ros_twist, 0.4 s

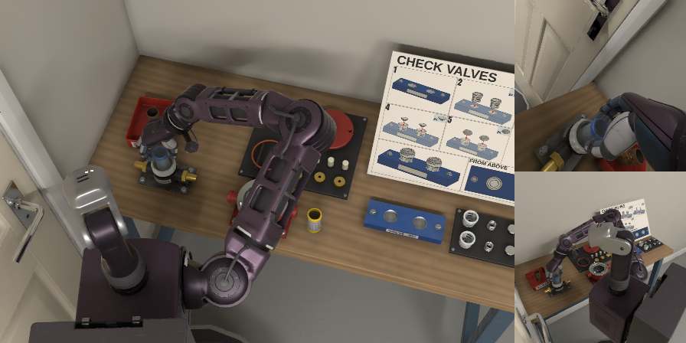R 424 -6 94, 0 -1 -100, 3 100 -1, 39, tips 13 15 104, 18 67 105, 3 66 105, -10 60 102, -23 62 91. Base. Camera -413 -265 1425, 51 3 -86, -2 -100 -4

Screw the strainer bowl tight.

twist: {linear: {x: -0.002, y: 0.005, z: 0.000}, angular: {x: 0.02, y: 0.00, z: -0.91}}
gripper: {position: 0.025}
thumb: {thumb_x: 0.000, thumb_y: 0.000, thumb_z: 0.000}
index: {index_x: 0.000, index_y: 0.000, index_z: 0.000}
middle: {middle_x: 0.000, middle_y: 0.000, middle_z: 0.000}
ring: {ring_x: 0.000, ring_y: 0.000, ring_z: 0.000}
little: {little_x: 0.000, little_y: 0.000, little_z: 0.000}
cmd_vel: {linear: {x: 0.000, y: 0.000}, angular: {z: 0.000}}
